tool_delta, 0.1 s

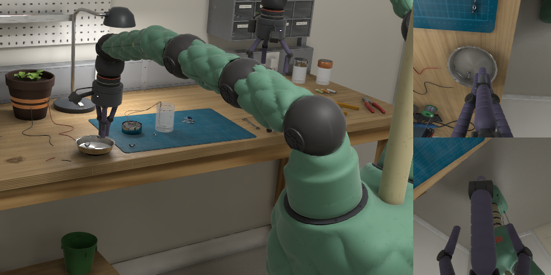R 207 464 1887, 0 100 0, 83 0 56, 102. L -230 654 1779, -6 100 7, 87 8 -49, 3. Camera 719, 3 34 94, 100 -8 0

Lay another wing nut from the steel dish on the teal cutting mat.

R500500500500500500500 L500500499500500500497
